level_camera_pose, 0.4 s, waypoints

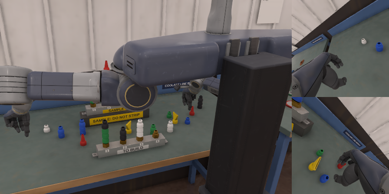R 244 606 1290, 9 99 10, -19 -9 98, 38, tips 15 20 124, 24 74 126, 6 74 125, -10 40 66, -22 39 59. L -490 564 920, 0 100 0, 76 0 -66, 38, tips 14 -21 124, 24 -73 125, 6 -74 125, -10 -41 66, -21 -39 60. Base. Camera 1555, 1 40 92, 100 -2 0
R561652572509599510481491598038t500500500i500500500m500500500r500500500l500500500 L378641480500600500576500434038t500500500i500500500m500500500r500500500l500500500 B500500500

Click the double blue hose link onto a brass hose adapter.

R561652573509599510481492598038m500501500 L378641480500600500576500435038 B507557450
